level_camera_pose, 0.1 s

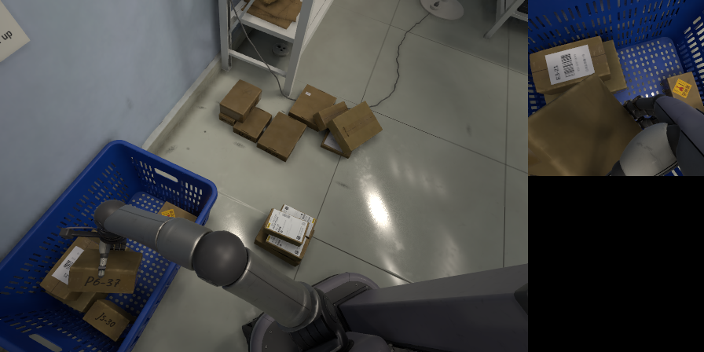R -338 780 118, -18 62 -76, -19 74 65, 81, tips 14 -18 99, 18 94 101, 4 92 104, -10 92 101. Base. Camera 1104, 9 89 45, 100 -10 0
R416695280482562424481574565081t500500500i500500500m500500500r500500500 B500500500

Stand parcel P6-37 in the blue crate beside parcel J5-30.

R414696276473552419495584554081t496511503i500485504m500490501r501489503
